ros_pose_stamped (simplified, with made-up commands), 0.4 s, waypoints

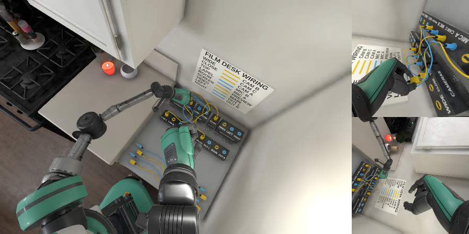R 473 119 597, 74 2 -67, -3 100 0, 16, tips 15 25 124, 15 68 125, 7 44 74, -10 40 66, -21 39 59. L 702 383 143, 59 24 -77, -48 88 -9, 7, tips 16 -31 125, 16 -61 126, 7 -45 63, -10 -43 56, -22 -42 51. Base. Camera 351 68 1028, 25 26 -93, 85 -52 8
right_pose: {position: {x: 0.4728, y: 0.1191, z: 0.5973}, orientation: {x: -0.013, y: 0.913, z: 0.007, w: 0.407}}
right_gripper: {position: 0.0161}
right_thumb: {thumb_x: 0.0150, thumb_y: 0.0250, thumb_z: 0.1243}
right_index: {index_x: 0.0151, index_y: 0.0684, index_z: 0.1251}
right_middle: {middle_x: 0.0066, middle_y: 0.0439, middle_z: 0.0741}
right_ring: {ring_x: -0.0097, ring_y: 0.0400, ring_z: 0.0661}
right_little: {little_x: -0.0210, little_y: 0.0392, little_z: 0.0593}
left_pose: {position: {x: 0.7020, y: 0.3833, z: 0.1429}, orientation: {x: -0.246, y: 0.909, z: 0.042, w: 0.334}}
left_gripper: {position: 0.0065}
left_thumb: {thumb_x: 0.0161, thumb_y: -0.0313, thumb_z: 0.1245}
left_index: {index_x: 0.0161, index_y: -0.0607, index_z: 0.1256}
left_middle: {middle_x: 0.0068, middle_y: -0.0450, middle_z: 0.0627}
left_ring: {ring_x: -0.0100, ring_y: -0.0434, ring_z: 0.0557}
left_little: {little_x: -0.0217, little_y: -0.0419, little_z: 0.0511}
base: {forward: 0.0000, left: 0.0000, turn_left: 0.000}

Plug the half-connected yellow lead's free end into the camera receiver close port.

right_pose: {position: {x: 0.4727, y: 0.1191, z: 0.5973}, orientation: {x: -0.013, y: 0.913, z: 0.006, w: 0.407}}
right_gripper: {position: 0.0159}
right_thumb: {thumb_x: 0.0147, thumb_y: 0.0247, thumb_z: 0.1242}
right_index: {index_x: 0.0149, index_y: 0.0686, index_z: 0.1249}
right_middle: {middle_x: 0.0066, middle_y: 0.0433, middle_z: 0.0735}
right_ring: {ring_x: -0.0098, ring_y: 0.0400, ring_z: 0.0660}
right_little: {little_x: -0.0216, little_y: 0.0393, little_z: 0.0590}
left_pose: {position: {x: 0.7087, y: 0.4076, z: 0.1159}, orientation: {x: -0.204, y: 0.893, z: 0.068, w: 0.395}}
left_gripper: {position: 0.0000}
left_thumb: {thumb_x: 0.0183, thumb_y: -0.0473, thumb_z: 0.1195}
left_index: {index_x: 0.0184, index_y: -0.0447, index_z: 0.1198}
left_middle: {middle_x: 0.0067, middle_y: -0.0445, middle_z: 0.0627}
left_ring: {ring_x: -0.0101, ring_y: -0.0437, ring_z: 0.0555}
left_little: {little_x: -0.0212, little_y: -0.0415, little_z: 0.0515}
base: {forward: 0.0000, left: -0.0001, turn_left: 0.000}
